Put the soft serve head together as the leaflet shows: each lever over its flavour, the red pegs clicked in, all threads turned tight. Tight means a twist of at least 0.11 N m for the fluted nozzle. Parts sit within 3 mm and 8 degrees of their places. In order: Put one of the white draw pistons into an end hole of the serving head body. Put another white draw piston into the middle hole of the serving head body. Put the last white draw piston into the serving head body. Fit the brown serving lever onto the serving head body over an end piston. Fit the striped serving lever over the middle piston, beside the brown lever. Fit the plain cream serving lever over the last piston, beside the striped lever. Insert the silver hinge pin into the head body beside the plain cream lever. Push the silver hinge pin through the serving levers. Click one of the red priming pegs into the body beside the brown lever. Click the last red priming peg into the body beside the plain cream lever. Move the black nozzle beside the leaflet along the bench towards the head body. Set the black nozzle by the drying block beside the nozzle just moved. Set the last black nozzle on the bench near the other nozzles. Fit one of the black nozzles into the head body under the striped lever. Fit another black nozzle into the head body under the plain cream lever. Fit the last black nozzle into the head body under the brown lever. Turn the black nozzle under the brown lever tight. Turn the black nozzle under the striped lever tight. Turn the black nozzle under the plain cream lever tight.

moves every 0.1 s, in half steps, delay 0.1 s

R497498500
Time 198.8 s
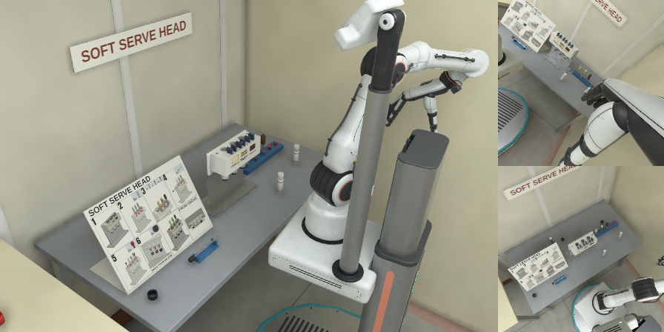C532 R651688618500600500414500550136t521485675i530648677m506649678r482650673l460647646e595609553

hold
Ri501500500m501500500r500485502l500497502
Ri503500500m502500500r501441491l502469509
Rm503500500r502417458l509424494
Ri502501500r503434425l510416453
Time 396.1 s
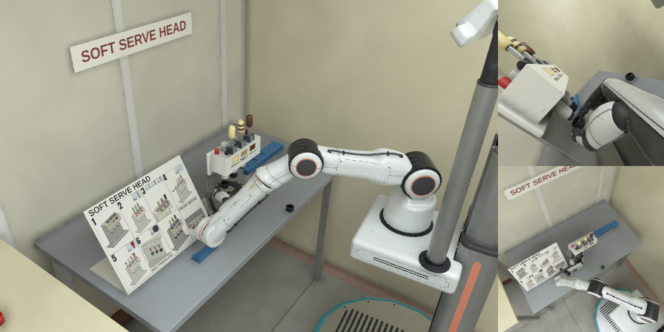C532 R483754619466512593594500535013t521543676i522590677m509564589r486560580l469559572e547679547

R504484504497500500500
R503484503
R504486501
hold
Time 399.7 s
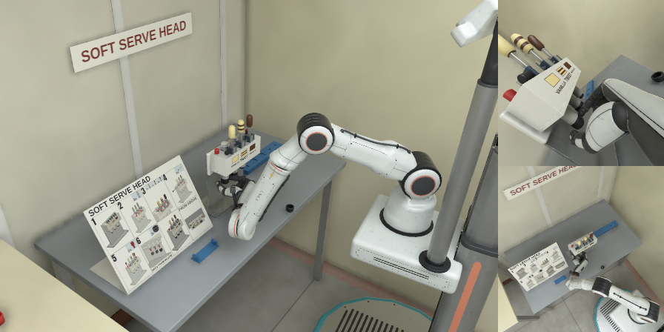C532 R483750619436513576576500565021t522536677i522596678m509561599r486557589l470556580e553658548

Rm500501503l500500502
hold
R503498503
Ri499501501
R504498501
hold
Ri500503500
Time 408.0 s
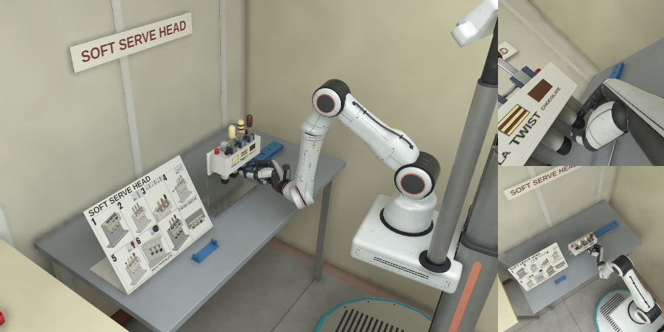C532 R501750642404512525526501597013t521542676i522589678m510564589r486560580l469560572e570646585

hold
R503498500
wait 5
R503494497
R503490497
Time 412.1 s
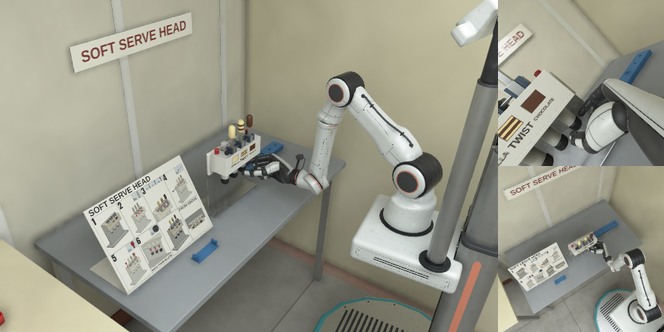C532 R505749643401512492492501600023t522536677i521597678m509562605r486557593l470556584e585645602

R544494502
hold
hold
hold
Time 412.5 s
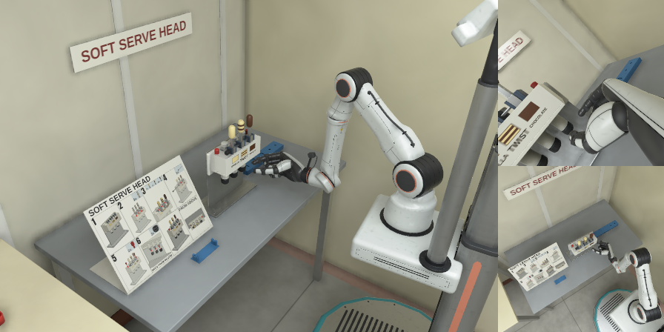C532 R514748644401512492492501600023t522536677i521597678m509562605r486557593l470555585e590643605

hold
Rt506503500i500505501m500500502
Rt538519496i499531499m499500520r500499506l500500502
Rt565548479i501570487m496541565r497512548l499500520
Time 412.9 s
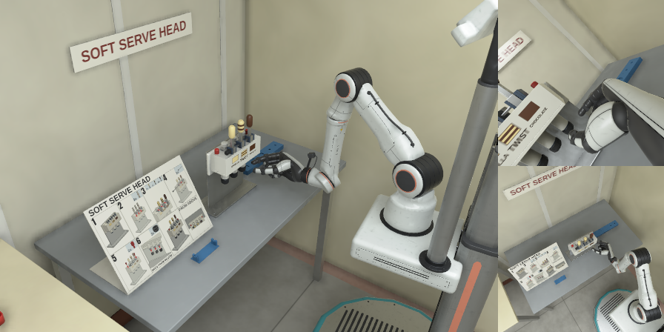C532 R514748644401512491492501600022t527538677i521601679m509561607r486557594l470555585e590643605

Rt562571456i511583470m494616561r492571576l489531556
Rt526581441i515562467m499642515r488634543l476592550
Rt502571440i512529479m502599476r491629489l471608513
Rt488539465i507513488r498571467l484577479
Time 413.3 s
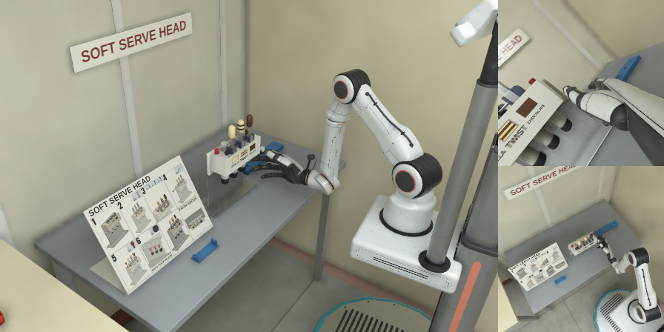C532 R514748644401512492492501600049t598623625i534693648m505693666r475664668l451621649e589645605

R504500498t487509496i501500500m500506495l497527482
Rt498488511i492470524m499468519r502493506
Rt493469517i487423540m499401521r504435531l503477514
Rt479451514i489389528m502366472r508374505l515417516
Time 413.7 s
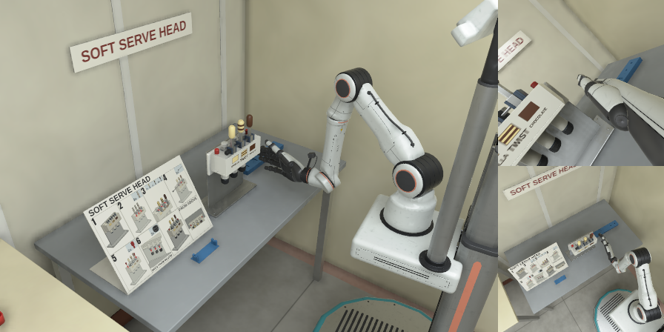C532 R514748644401512491491501600023t580638616i531679661m505685669r475695649l443668627e590643605

Rt460441499i497405506m504400433r509378448l524393474
Rt461450490i502450495m504460440r507431428l519424442
Rt476473491i502483496m501494475r503483456l513476449
Rt489491495m500499492
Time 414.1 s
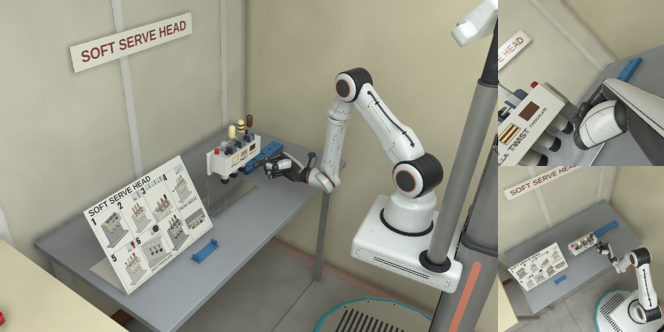C532 R514748644401512491491501600000t539569618i524573678m509562610r485557604l467555596e590643605

Rt496498498i500498499m500500497r500501493l501500495
R501498496500504500500t498498498i500497499r500501495
R498498490501512501500t498498499
R495500485501520501500t498499500
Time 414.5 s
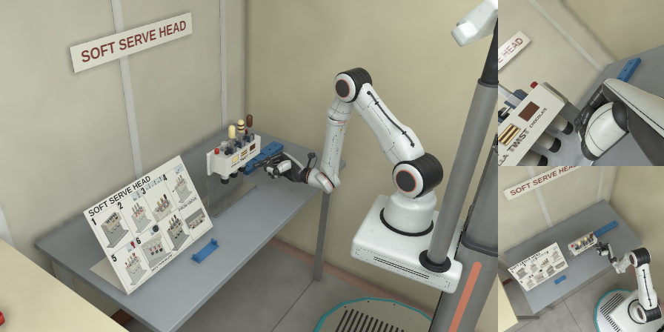C532 R514748644401512494494501600000t531564614i524568677m509562606r486557594l469555585e590643605

R495502482500526500500t499499500
R493500481501530501500
R493500481500530503500
R493502481500530503500
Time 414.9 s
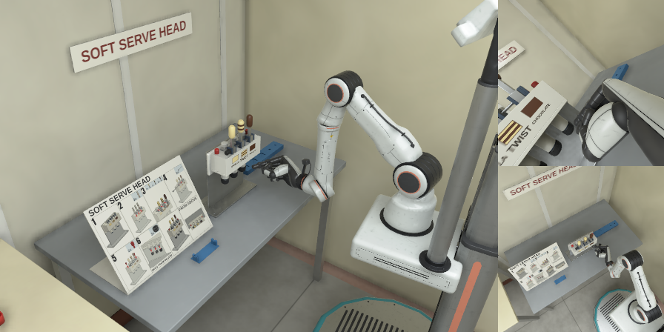C532 R513748642402512513513500599000t530563614i525567677m509562606r486557594l469555585e581643596

R492500482500530503500
R490500481501530501500
R492500482501530501500
R493500481500528503500
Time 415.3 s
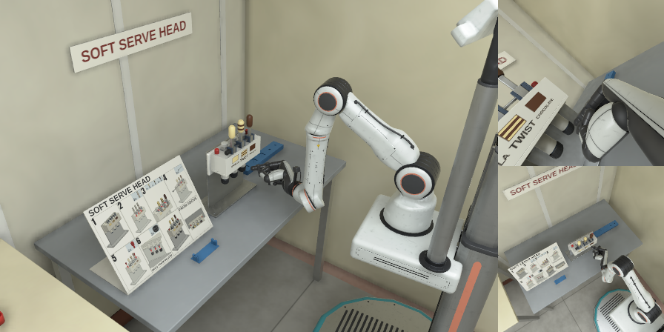C532 R512749639407511534534499594000t530563614i525567677m509562606r486557594l469555585e570644584

R492500482500528503500
R492502482500530503500
R492502482500530503500
R492502482501530501500
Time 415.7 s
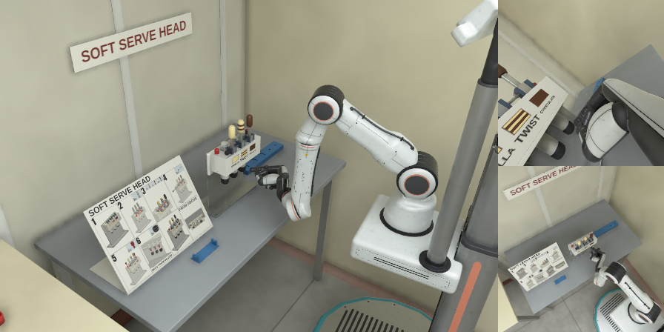C532 R510749637415510552553500585000t530563614i525567677m509562606r486557594l469555585e563646571

R490500484501530501500
R491500486500526503500
R494500489500520503500
R497500492500514500500
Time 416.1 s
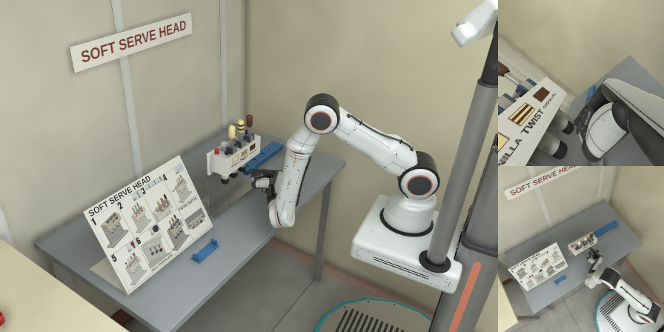C532 R509749634427509568569500573000t530563614i525567677m509562606r486557594l469555585e559649562

R500500497500506500500
hold
hold
hold
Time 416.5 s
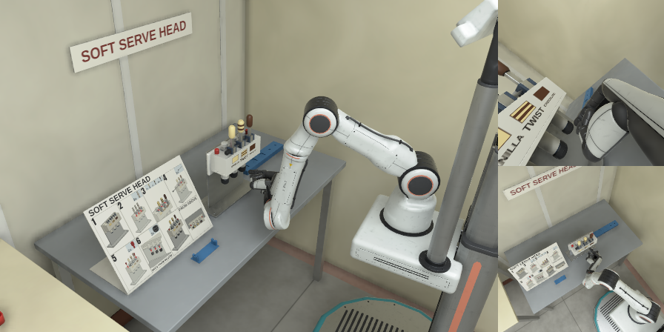C532 R509750634431509571572500570000t530563614i525567677m509562606r486557594l469555585e558650560

R492498509
R481496518
R481498518
R487498512
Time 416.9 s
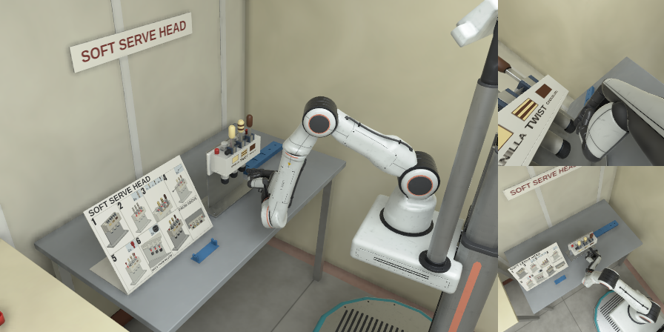C532 R506749636431509571572500570000t530563614i525567677m509562606r486557594l469555585e558651561

R495498514
R498498520
R496498523
R493498520
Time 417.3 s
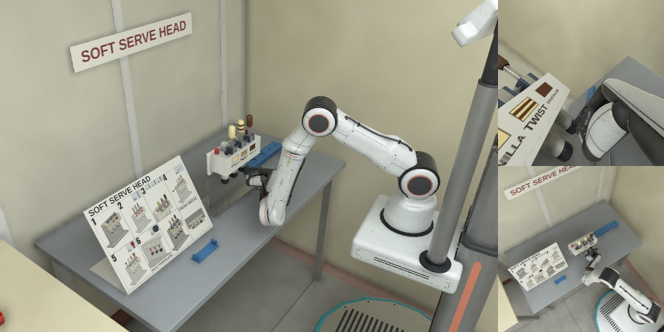C532 R505750639431509572572500569000t530563614i525566676m509562606r486557594l469555585e558651563

R488496519i499503501
R486496519i499503501
R484498518
R491500513
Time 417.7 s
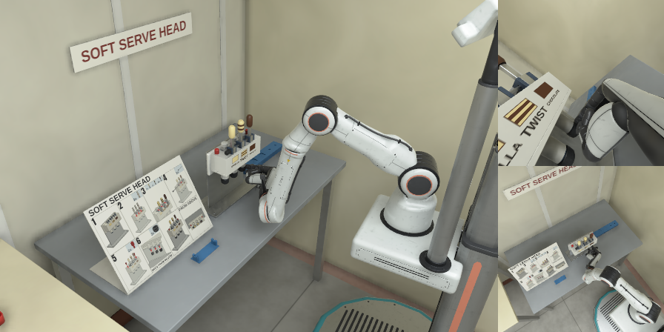C532 R504749643431509572572500570000t530563614i524573678m509562606r486557594l469555585e558652565

R510500506i501495499
R525498498i501494498
R527498473
R514498451
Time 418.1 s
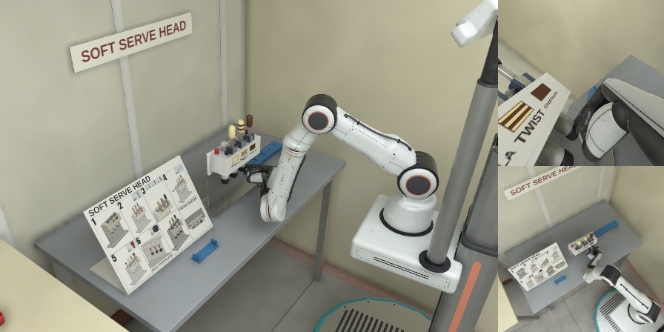C532 R507749644430509571572500570000t530563614i524568677m509562606r486557594l469555585e559651567

R492498461i500501500
R478498489
R484498509i500501500
R497498519i500499500
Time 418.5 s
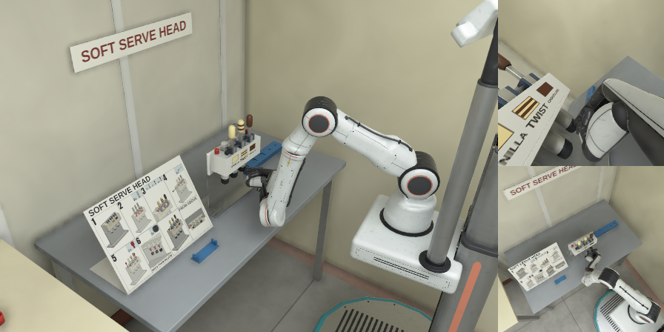C532 R505750637431509572572500569000t530563614i525568676m509562606r486557594l469555585e558651562

R493498523
R493498520i500497499
R487496518
R484496518
